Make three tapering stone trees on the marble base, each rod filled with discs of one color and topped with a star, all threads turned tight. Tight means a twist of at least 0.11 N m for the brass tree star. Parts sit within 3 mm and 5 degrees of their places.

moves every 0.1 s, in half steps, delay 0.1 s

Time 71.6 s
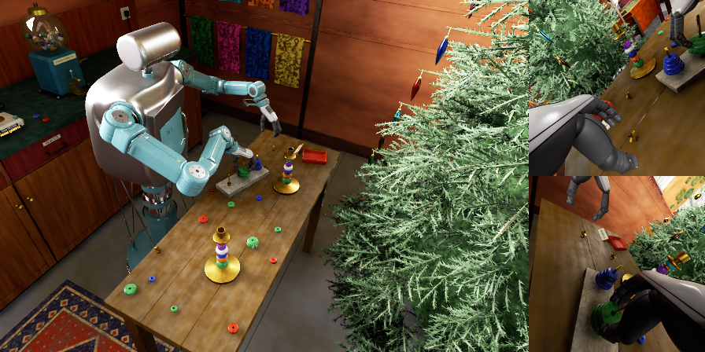C540 R490732542500600500597500523040t516517625i524572625m507572626e449684464 L518725609500600500421500561061t516491625i524415625m507415625e440691662

R500500500t500499500i500501500m500501501
Rt500499500i500502500m500502501
R500498500t500498500i500502500m500502500 L500498500
Rt500498500i500503500m500503500 L500488500
R500494500t500494500i500507500m500507500 L498472496
R500486500t500490500i500512500m500512500 L492452484500502500500
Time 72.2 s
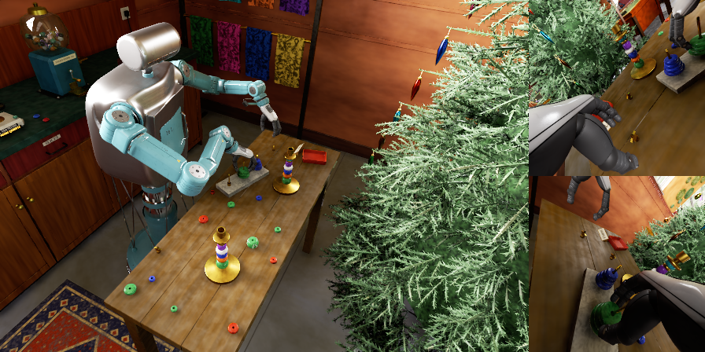C540 R490731542500600500597500524049t516513625i524577625m507578626e449684464 L518721609500600500421500561061t516491625i524415625m507415625e441690662

R500472500t500493500 L482440464500506500500
R500446500m500506499e514470497 L465452430500510500500
R497426495500498500500e516458492 L451474401500514500500
R482428469500490500500e502460459 L444490387500518500500
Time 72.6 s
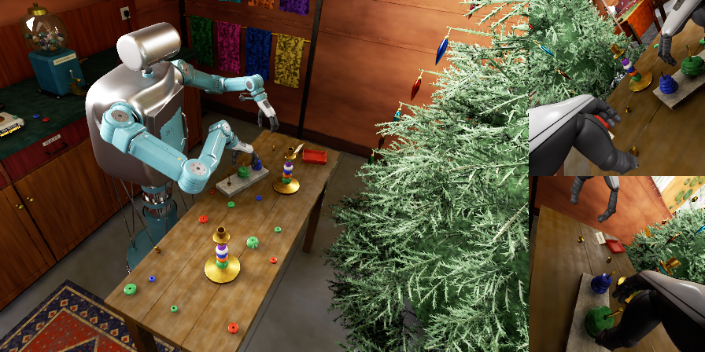C540 R490721541500600500597500524062t516508625i524585625m507586625e452678463 L512713596501600500425500566061t516491625i524415625m507415625e446690659

R463446438500482500500e478470424 L441496382498518501500
R449476409500474500500t499500500e449482392 L441500380499518503500
R440502396500468500500e423486375 L441500382500518500500
R434518390501464502500 L442500383500516500500
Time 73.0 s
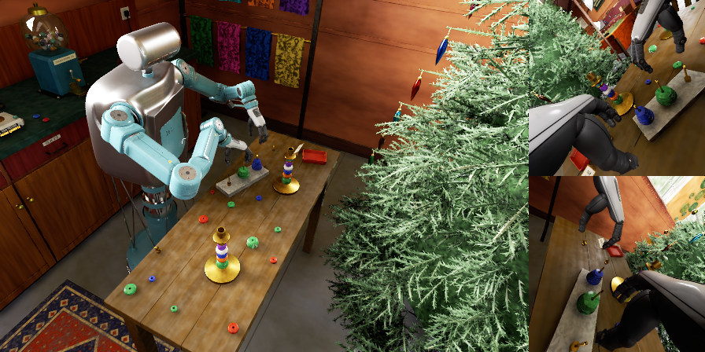C540 R478715522501600500590499544063t515508625i524585625m507586625e442673443 L498712568500600500436500577061t516491625i524415625m507415625e454697646

R434520390501464502500 L442498383500516500500
R434518390499466503500 L442498383498518501500
R433518388498466501500 L441500382498518501500
R433518388500466500500 L442500383500518500500
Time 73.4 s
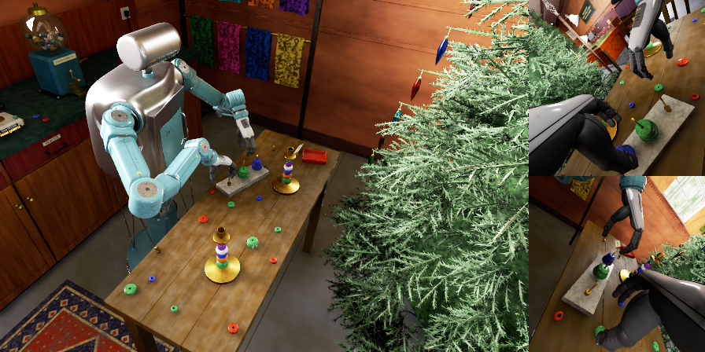C540 R464719498501600500576500565063t515508625i524585625m507586625e415668420 L485712543500600500446500584061t516491625i524415625m507415625e461702626

R433518388501466502500 L442500383500518500500
R436518389499466503500 L442500383500518500500
R438518388498464501500 L442500383498516501500e524484404
R435518387498464501500 L441498382498516501500e533462414
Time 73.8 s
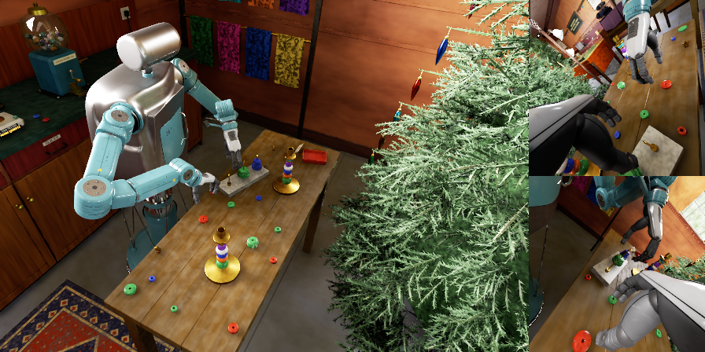C540 R452723478500600500560500580063t515508625i524585625m507586625e386657412 L475712521500600500455500589061t516491625i524415625m507415625e466702604

R434516390500464500500 L442500383500518500500e520464410
R434518390500464500500 L442500383498518501500e500476400
R434518390500464500500 L441502384498518501500e502464405
R434518390498464501500 L442508383498516501500e514438415
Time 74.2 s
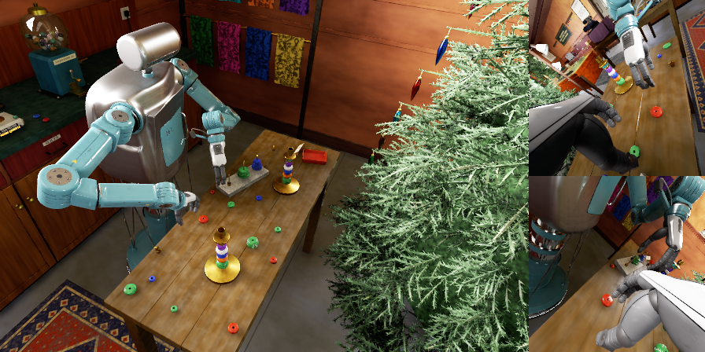C540 R438726454501600500538500592063t515508625i524585625m507586625e369650413 L462712496500600501467499594061t516491625i524415625m507415625e468694584

R434516390498464501500 L446522391497516499500e516424423
R434518390499464503500 L458560416498512501500e509442446
R435518391501462502500 L474594444498508501500e493486468
R435518391498462501500 L491604473e482524491
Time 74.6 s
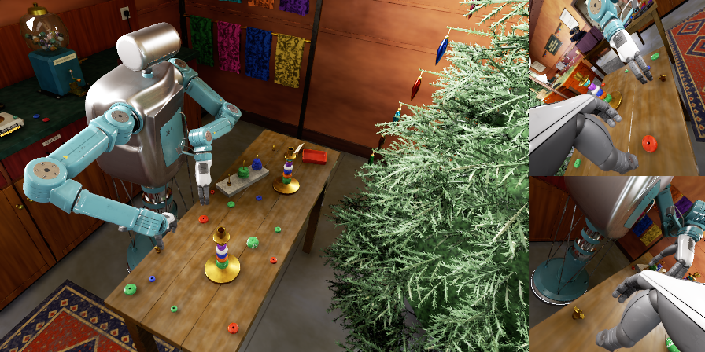C540 R422730428501600501510499599063t515508625i524585625m507586625e363648415 L453726477501600501476499597061t516491625i524415625m507415625e469683571

R435518391498464501500 L498592492
R435518391498464501500 L500564500
R439518394498464501500 L501540502e484528508
R445522407499468503500 L501520502
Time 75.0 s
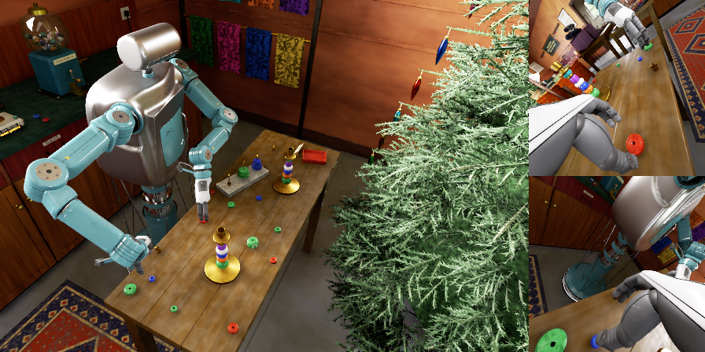C540 R409734406501600501486499599063t515508625i524585625m507586625e365649414 L453739477501600500476500597061t516491625i524415625m507415625e465690571

R457524426499474503500 L503508501
R474526457496484502500 L502502499
R491524482 L500502500
R500518496
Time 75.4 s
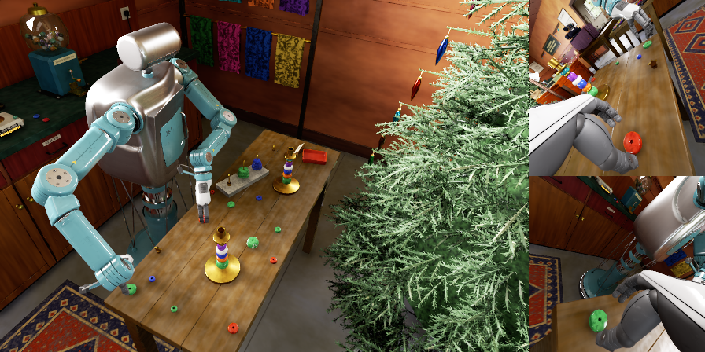C540 R404738398501600500477500597063t515508625i524585625m507586625e370652413 L453739477500600500476500597061t516491625i524415625m507415625e465691572

hold
R500504500
hold
hold
hold
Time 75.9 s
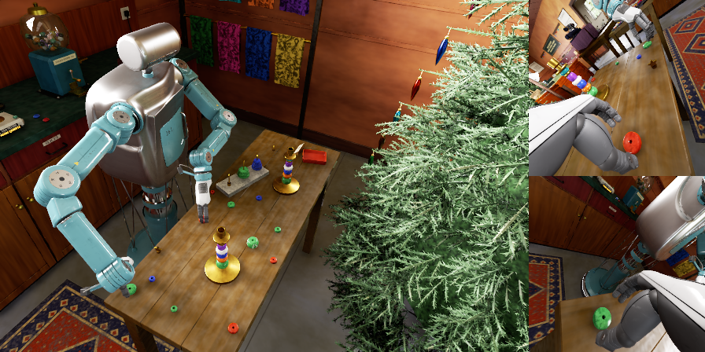C540 R404739398500600500477501597063t515508625i524585625m507586625e371652413 L453739477500600500476500597061t516491625i524415625m507415625e465691572

R500508500t500505500i500494500m500494500 L500506500t499495500i500505500m500506500
R500516500t500510500i500488500m500489500 L500516500t499489500i500511500m500511500
R500528500t500511500i500488500m500488500 L501528502t500489500i500512500m500512500
R500534500t500511500i500488500m500488500 L499534503t500490500i500512500m500512500
R502530499t500510500i500495500m500495500 L499532503i500506500m500505500
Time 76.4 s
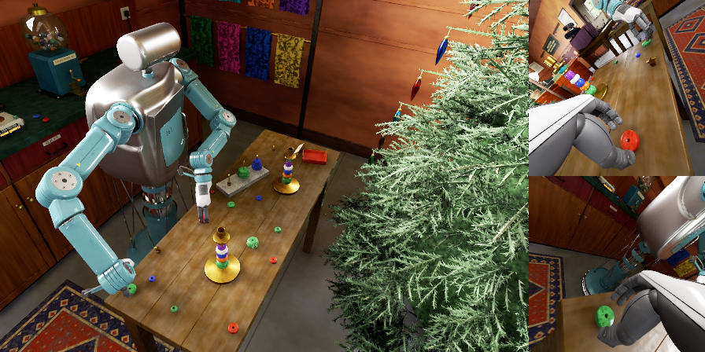C540 R404744398500600500477500597042t515517625i524574625m507575625e374654413 L453743477500600500476500597041t515482625i524426626m506426625e463693572

R500522500t500503500i500496500m500495500 L500522500i500504500m500504500
Li500501500m500501500
Rt501502499 L500506500t500496499i500503500m500502500
Rt501506498i499497499m500498499 Lt501493498i499504499m500503499
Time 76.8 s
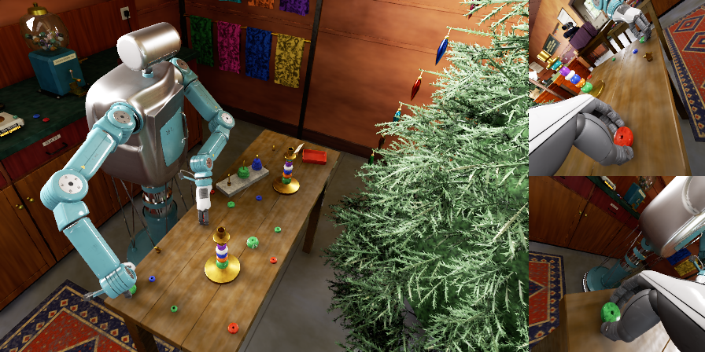C540 R404747398500600499477501597033t515521625i524569625m507570625e375655412 L453747477500600500476500597033t515479625i524430626m506430625e462694572

hold
Rt501507499m500497499 Lt501492499i499505499m500504499
hold
hold
R502504499 L501500502
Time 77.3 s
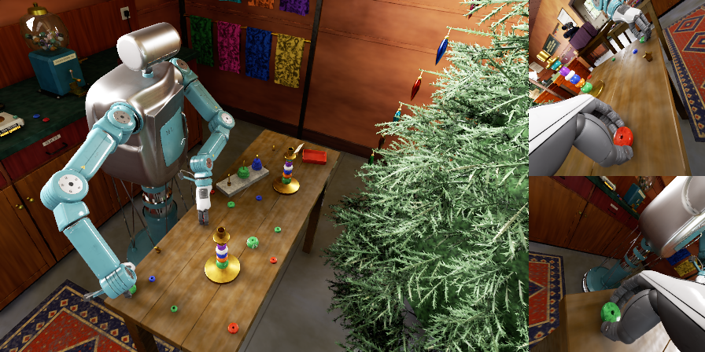C540 R404747398500600500477500597032t515522624i524569625m507570625e375655412 L453747477500600500476500597031t515478625i524431626m506431625e462694572

L500490500
L501474502
L507450514
L518434536
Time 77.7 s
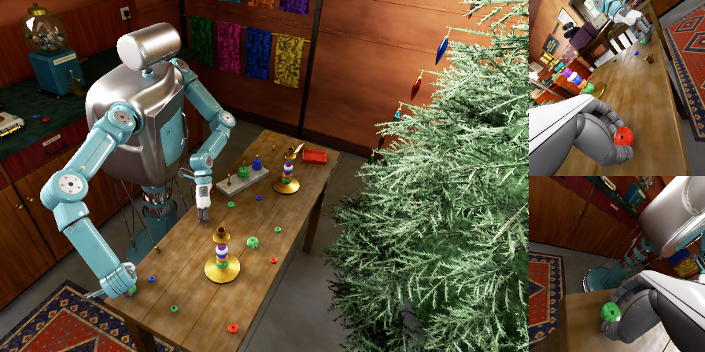C540 R404747398500600500477500597032t515523624i524569625m507570625e375655412 L453741479500600500476500597031t515478625i524431626m506432625e465693573

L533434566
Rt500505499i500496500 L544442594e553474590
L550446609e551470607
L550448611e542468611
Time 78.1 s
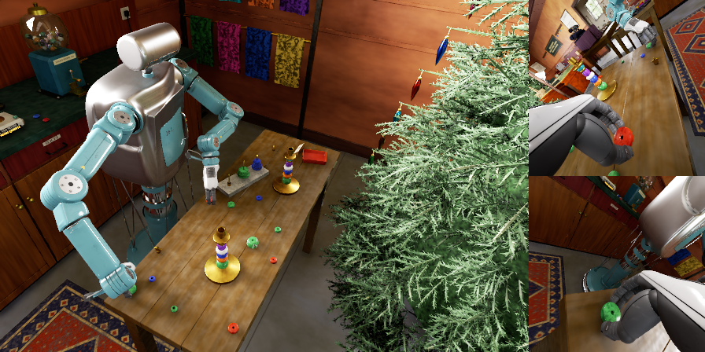C540 R404747398500600500477500597032t515522624i524569625m507570625e375655412 L461728497501600499476501597031t515478625i524431626m506432625e475688591

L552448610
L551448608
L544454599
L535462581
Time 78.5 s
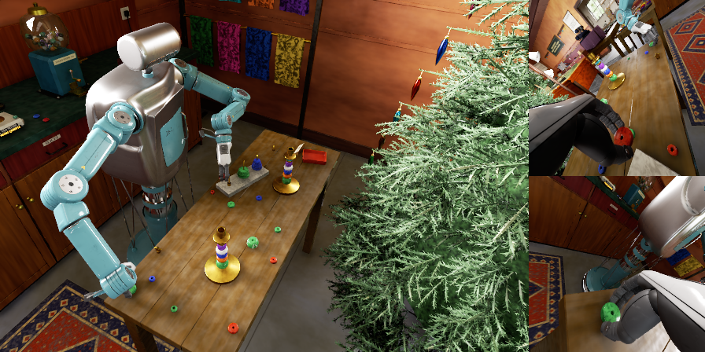C540 R404747398500600500477500597032t515522624i524569625m507570625e375655412 L472717521501600499476501597023t516473624i523435625m506434625e479681613

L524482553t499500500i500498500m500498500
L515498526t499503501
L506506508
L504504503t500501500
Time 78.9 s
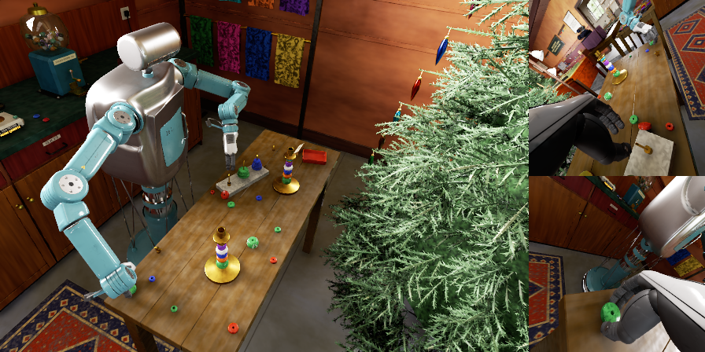C540 R404747398500600500477500597032t515522624i524569625m507569625e375655412 L475716527500600500476500597028t515475625i523432625m506431625e478679621

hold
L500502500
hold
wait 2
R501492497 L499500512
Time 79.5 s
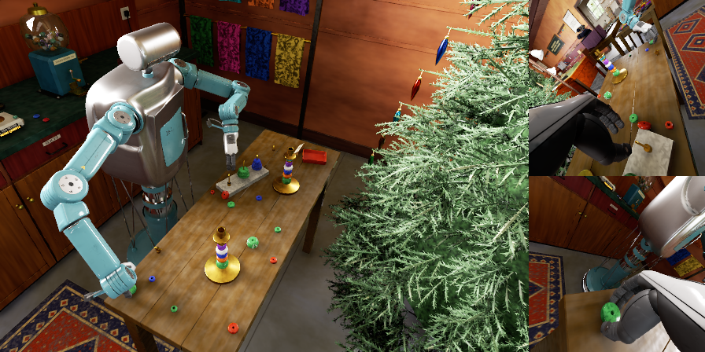C540 R404747398500600500477500597032t515522624i524569625m507569625e375655412 L475716527500600500476500597028t515474624i523432625m506431625e478679622

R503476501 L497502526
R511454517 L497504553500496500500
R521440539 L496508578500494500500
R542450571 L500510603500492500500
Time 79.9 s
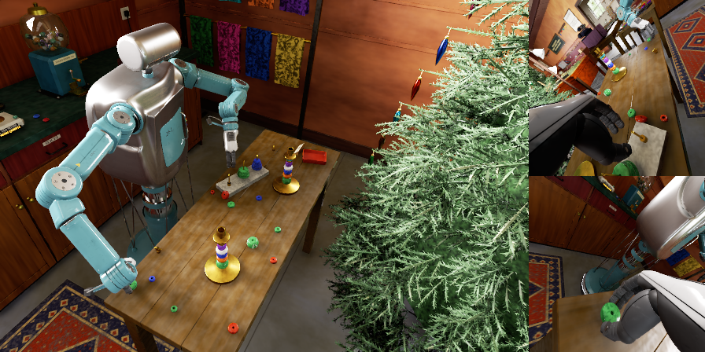C540 R407739401500600499477501597032t515522624i524568625m507569625e370651413 L475717537501600500474500597028t515474624i523432625m506431625e475679632

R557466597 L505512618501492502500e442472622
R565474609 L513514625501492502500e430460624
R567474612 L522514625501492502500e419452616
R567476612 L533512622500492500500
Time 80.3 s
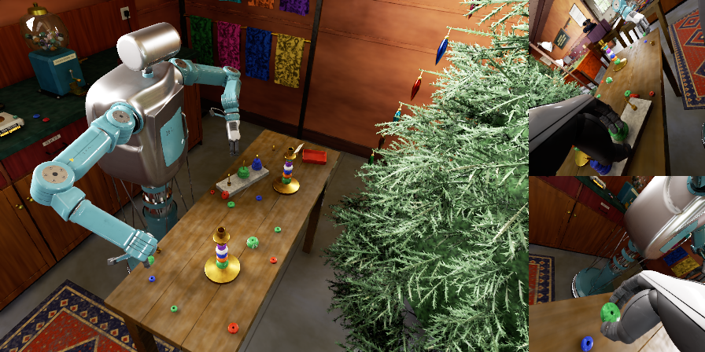C540 R421731426500600499477501597032t515522624i524568625m507569625e369650413 L478720566500600500468500595028t515474624i523432625m506431625e461671658

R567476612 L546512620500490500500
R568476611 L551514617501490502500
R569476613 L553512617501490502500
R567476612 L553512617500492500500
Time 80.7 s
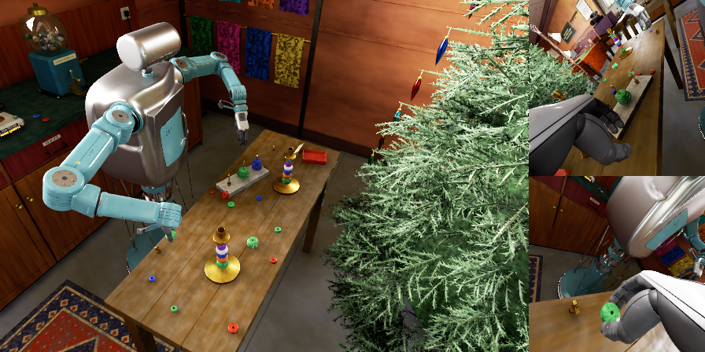C540 R434727447500600499477501597032t515522624i524568625m507569625e379654412 L487722588500600499462500592028t515474624i523432625m506431625e444661672

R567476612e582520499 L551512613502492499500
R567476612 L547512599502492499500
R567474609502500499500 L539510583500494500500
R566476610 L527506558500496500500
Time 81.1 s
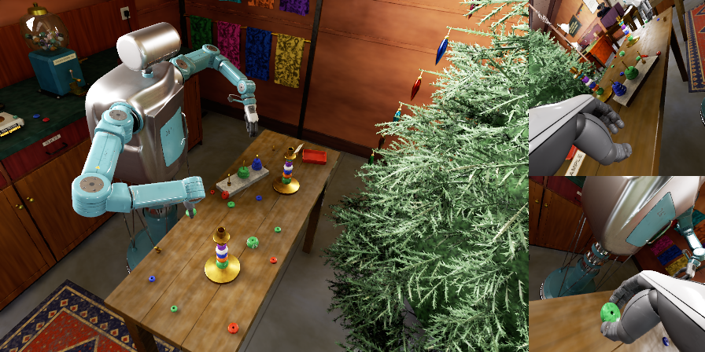C540 R448722470500600499476501597032t515522624i524568625m507569625e398658413 L497724609500600499457501590028t515474624i523432625m506431625e436656676

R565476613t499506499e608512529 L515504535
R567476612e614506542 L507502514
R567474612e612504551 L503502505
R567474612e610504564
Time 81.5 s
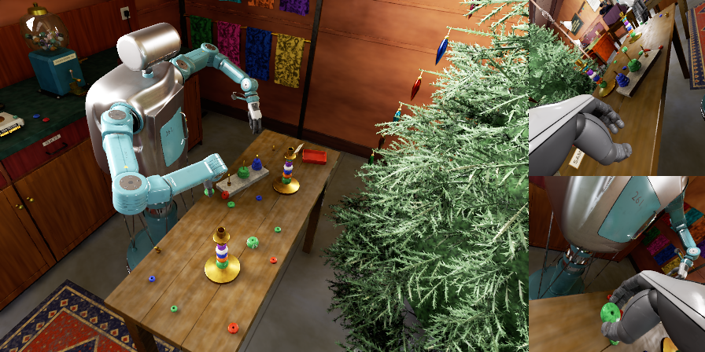C540 R462716494500600499476501597032t514522624i524568625m507570625e422660422 L499725614500600500456500590028t515474624i523432625m506431625e436655676

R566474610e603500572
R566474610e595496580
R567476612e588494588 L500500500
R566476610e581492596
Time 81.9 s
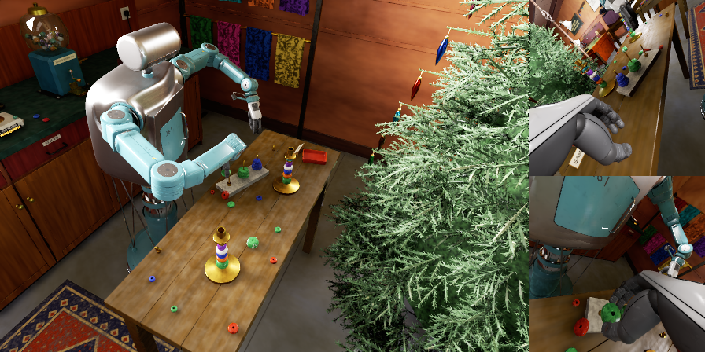C540 R476711518500600499477501597032t514522624i524568625m507570625e443660439 L499725614500600500456500590028t515474624i523432625m506431625e436655676

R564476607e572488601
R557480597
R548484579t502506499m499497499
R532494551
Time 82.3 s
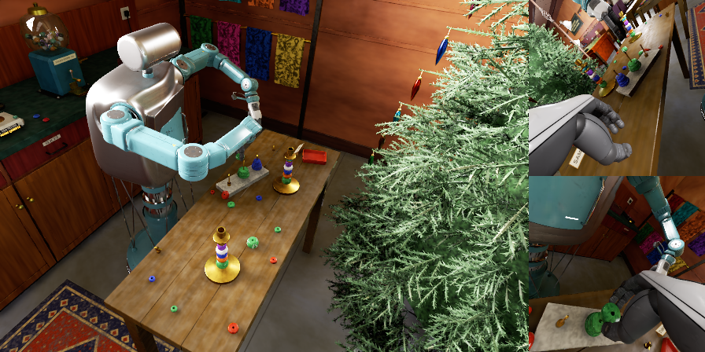C540 R489707540500600499477500597032t514522624i524568625m506570625e455658458 L499725614500600500456500590028t515474624i523432625m506431625e436655676

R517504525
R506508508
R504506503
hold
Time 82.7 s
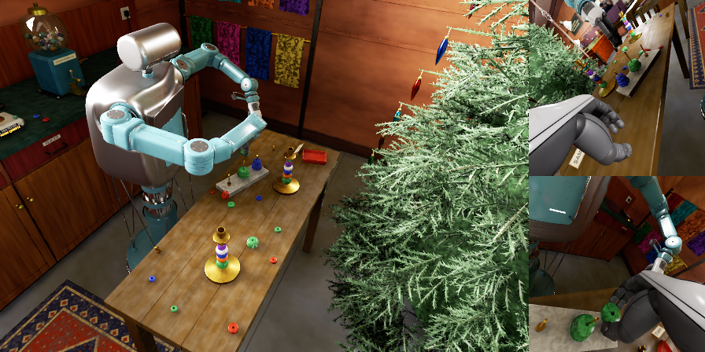C540 R490708542500600500477500597032t515522624i524568625m506569625e457659463 L499725614500600500456500590028t515474624i523432625m506431625e436655676

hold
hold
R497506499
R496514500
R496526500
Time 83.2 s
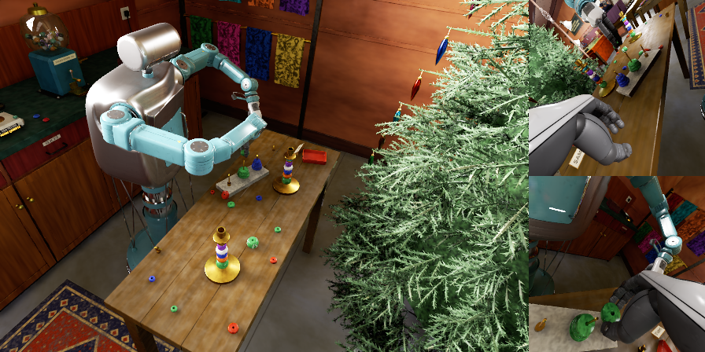C540 R490709542500600500477500597032t515522624i524568625m506569625e456660462 L499725614500600500456500590028t515474624i523432625m506431625e436655676

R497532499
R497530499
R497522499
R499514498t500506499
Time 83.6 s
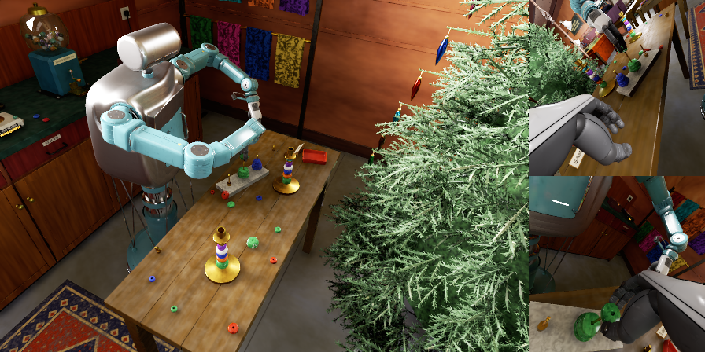C540 R489715542500600500477500597032t515522624i524568625m506569625e456663462 L499725614500600500456500590028t515474624i523432625m506431625e436655676

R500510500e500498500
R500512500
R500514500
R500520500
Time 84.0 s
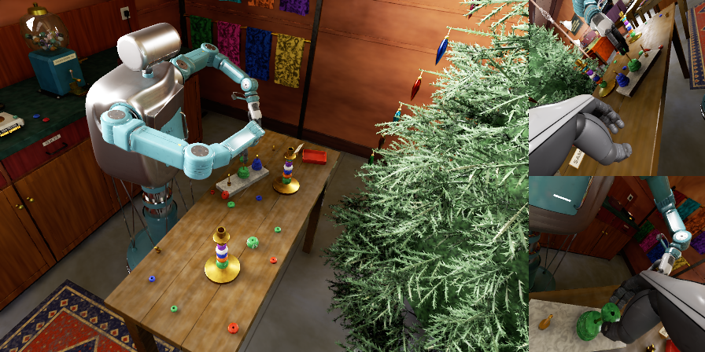C540 R489718542500600500477500597032t515522624i524568625m506569625e456664462 L499725614500600500456500590028t515474624i523432625m506431625e436655676

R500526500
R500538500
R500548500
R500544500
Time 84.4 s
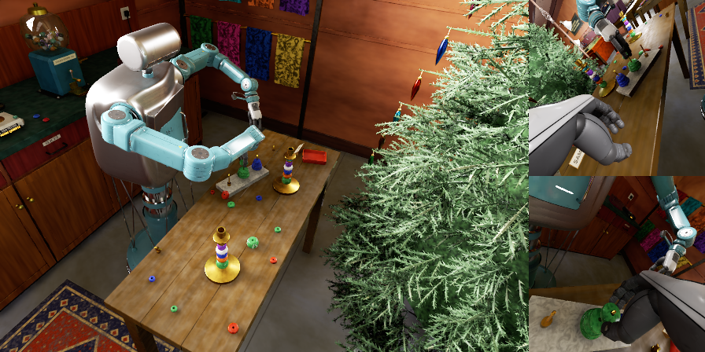C540 R489724542500600500477500597032t515522624i524568625m506569625e455668463 L499725614500600500456500590028t515474624i523432625m506431625e436655676

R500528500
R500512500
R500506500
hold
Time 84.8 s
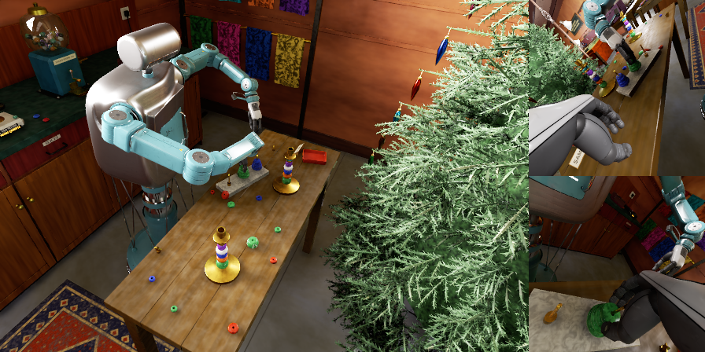C540 R489729542500600500477500597032t515522624i524568625m506569625e455670464 L499725614500600500456500590028t515474624i523432625m506431625e436655676

hold
hold
Rt500503500i500498500m500499500 Lt500507500i500494500m500494500
R500500500t500499500i500499500m500499500 Lt500512500i500488500m500489500
Ri500501500m500501500 Lt500514500i500486500m500486500
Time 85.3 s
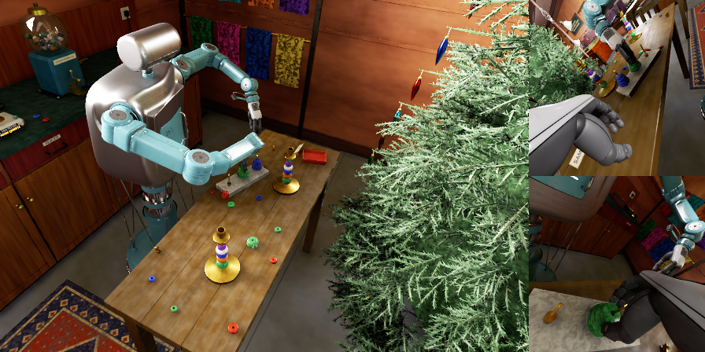C540 R489729542500600500477500597033t515521624i524568626m506570625e455670464 L499725614500600500456500590038t515480624i523426625m507426625e436655676

R500498500t500499500i500502500m500502500 L500498500t500510500
Rt500498500i500503500m500503500 L499488498
R500494500t500497500i500503500m500503500 L496476493
R500486500t500492500i500511500m500509500 L484472468500508500500
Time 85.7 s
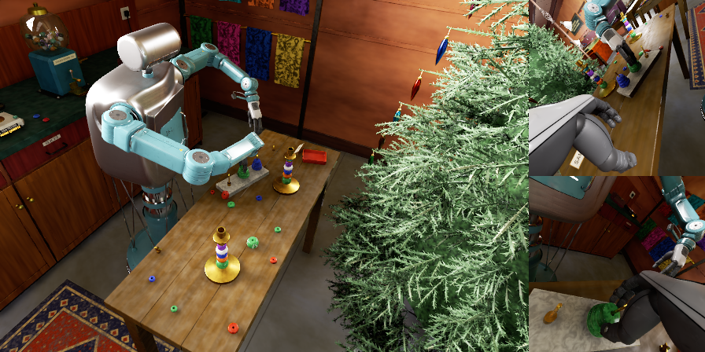C540 R489728542500600500477500597039t514518624i524572626m506573625e455670464 L498721612500600500456500590057t515489624i523417625m507416625e435655676

R500472500t500488500i500514500m500513500e504480496 L470472439500516500500
R500448500t501491500e505466493 L457482409500524500500
R496430493500502500500e503458483 L449494392500530500500
R477438462500512500500i499502500 L452500381500532500500
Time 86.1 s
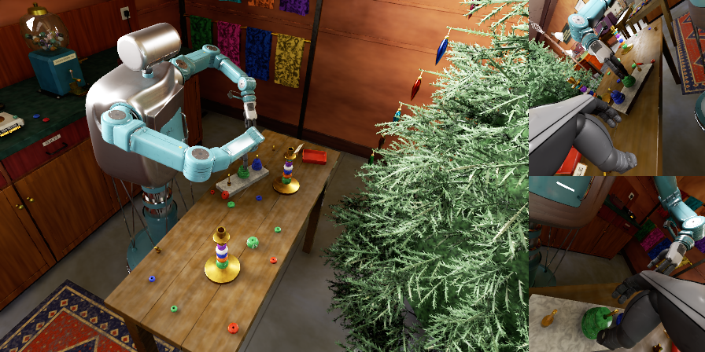C540 R489719541501600500477500597061t515509624i524585626m506585625e455664462 L490718596500600500471500596057t515489624i523417625m507416625e441658674

R455464426501526502500 L459500375500532500500e580542449
R440490400501534502500 L466498372500532500500e590542433
R437506391501538502500 L474498370500534500500
R442514388500538500500 L484502372500534500500
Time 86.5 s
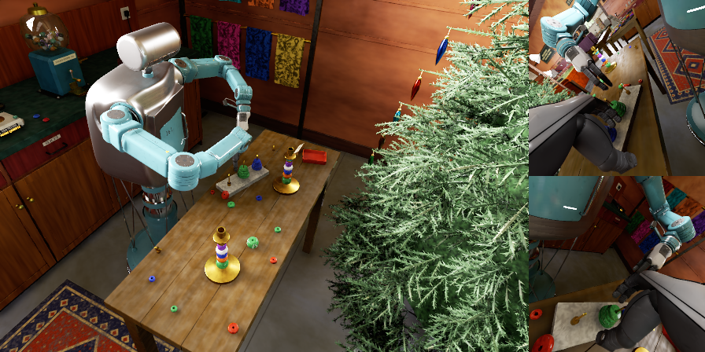C540 R478715523501600500500500600062t515508624i524585626m506585625e443660439 L483718569500600500495500600057t515489624i523417625m507416625e459668660

R451516384500538500500e396488402 L490500371498532501500
R464516377501538502500 L491498368498532501500
R472514376501540502500 L491498368499532498500
R478516375498540501500 L493500368499532498500e554510366
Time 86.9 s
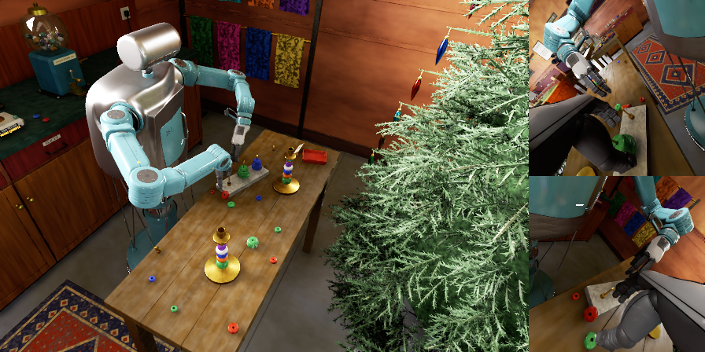C540 R469718494501600501532499595062t515508624i523585626m506585625e419658420 L481718538500600500521500598057t515489624i523417625m507416625e476674635

R482516373498540501500 L493500369500532500500
R484516372498538501500 L493500369498532501500
R484514374500538500500 L490506371497532499500
R485514376500538500500 L492532381499530498500
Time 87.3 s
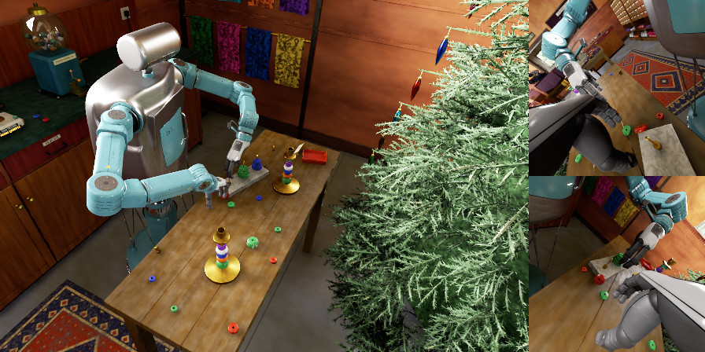C540 R466722467501600500557499582062t515508624i523585626m506585625e396657413 L479720511500600500544500590057t515489624i523417625m507416625e482675605

R486514377498538501500 L494560402499524498500
R486514391498534501500 L497580439497514499500
R489510410500528500500 L498584474497506499500
R491506437500520500500 L500566496
